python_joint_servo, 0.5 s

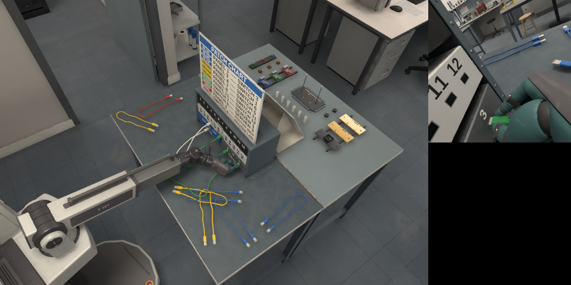R joints 9 75 205 -69 -45 166, 848 -252 61, 87 -22 -44, -30 -94 -12, 0, tips 11 46 120, 15 67 123, 7 33 70, -8 28 64, -17 31 56. Torso joints 704. Base. Camera 138 -742 1400, 44 40 -80, 67 -74 0
arm.servo_j([0.152, 1.309, 0.205, -1.209, -0.783, 2.894])
arm.gripper.move(0.000)
arm.move_thumb(0.011, 0.046, 0.120)
arm.move_index(0.015, 0.067, 0.123)
arm.move_middle(0.007, 0.033, 0.070)
arm.move_ring(-0.008, 0.028, 0.064)
arm.move_little(-0.017, 0.031, 0.056)
torso.move(0.704)
base.move(0.000, 0.000, 0.000)

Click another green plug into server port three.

arm.servo_j([0.153, 1.310, 0.212, -1.208, -0.774, 2.890])
arm.move_thumb(0.022, 0.084, 0.093)
arm.move_index(0.025, 0.018, 0.098)
arm.move_middle(0.007, 0.032, 0.070)
arm.move_ring(-0.008, 0.028, 0.062)
arm.move_little(-0.016, 0.031, 0.056)
